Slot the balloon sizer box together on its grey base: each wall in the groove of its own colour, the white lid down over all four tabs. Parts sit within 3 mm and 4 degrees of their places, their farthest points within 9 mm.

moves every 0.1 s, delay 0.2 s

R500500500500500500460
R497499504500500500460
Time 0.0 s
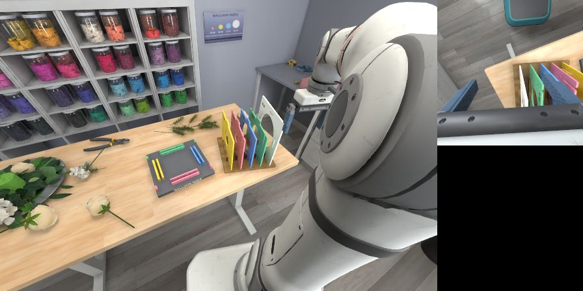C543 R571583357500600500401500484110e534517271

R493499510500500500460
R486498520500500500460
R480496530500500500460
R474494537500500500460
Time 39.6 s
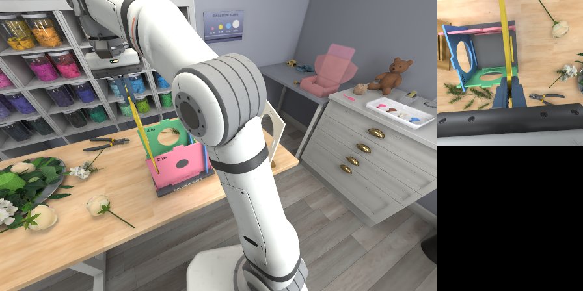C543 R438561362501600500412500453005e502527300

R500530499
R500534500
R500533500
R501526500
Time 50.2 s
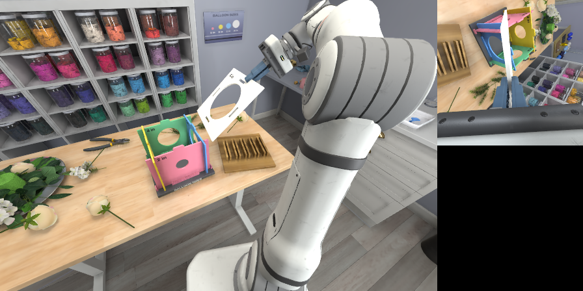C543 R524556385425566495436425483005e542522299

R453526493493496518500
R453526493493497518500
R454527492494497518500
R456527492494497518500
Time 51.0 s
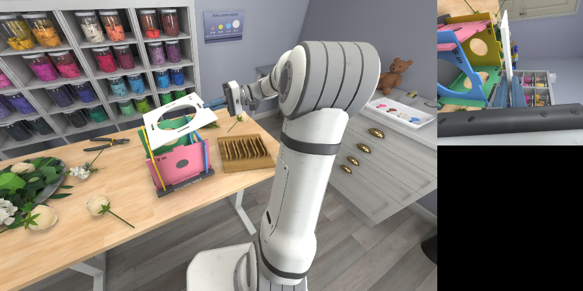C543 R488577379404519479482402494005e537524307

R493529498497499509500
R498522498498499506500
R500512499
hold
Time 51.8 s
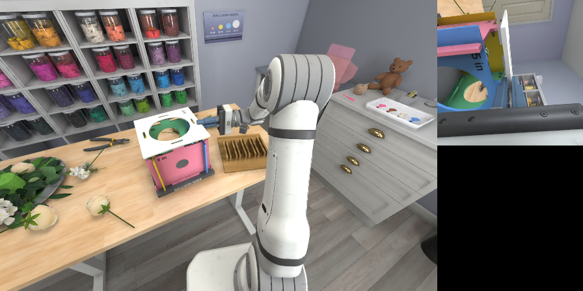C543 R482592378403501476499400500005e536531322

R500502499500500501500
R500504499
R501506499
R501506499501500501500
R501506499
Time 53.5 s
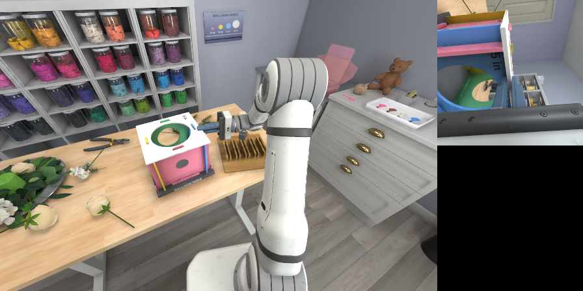C543 R482599378403501476499400499005e536534326

hold
R500502500500500498500
R500500500500500500521
hold
R500500500500500500500
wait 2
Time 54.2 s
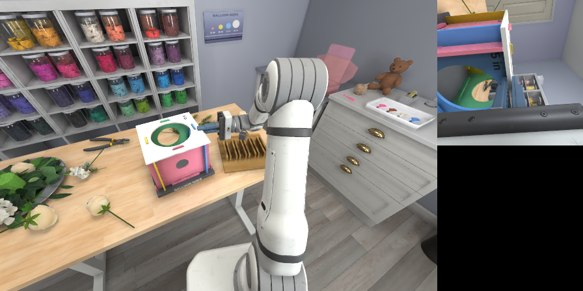C543 R482599378403500476500400499006e536534325

hold
R501499500
R505500501
R511500503
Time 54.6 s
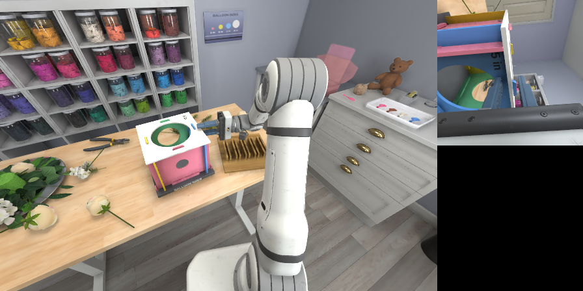C543 R482599378403500476500400499026e536534325

R519499505
R525497506
R528493507
R527489507
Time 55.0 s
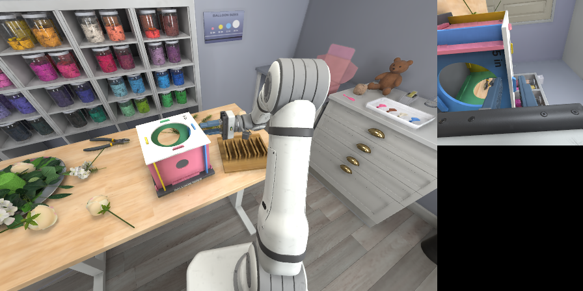C543 R486599379403501476500400499026e538534326

R522488506
R516490504
R509494502
hold
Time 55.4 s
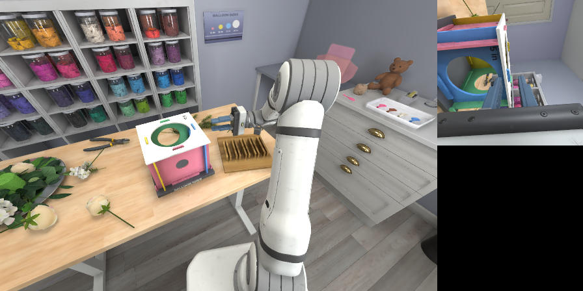C543 R497595382403501476500400499026e542535326

hold
hold
hold
hold
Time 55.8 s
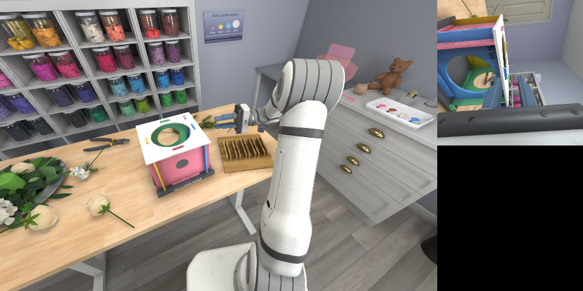C543 R499594382403501476500400499026e543534326

hold
hold
hold
hold
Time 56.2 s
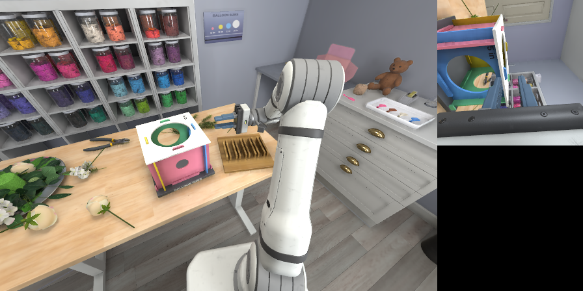C543 R499594382403501476500400499026e543534326

hold
hold
hold
hold
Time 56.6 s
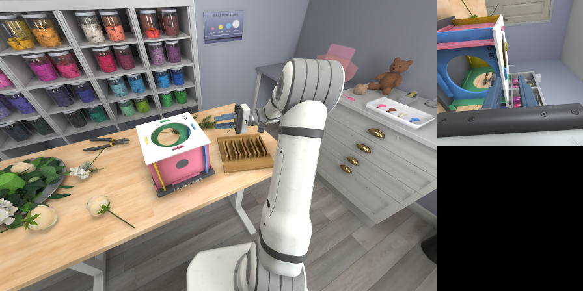C543 R499594382403501476500400499026e543534326

done
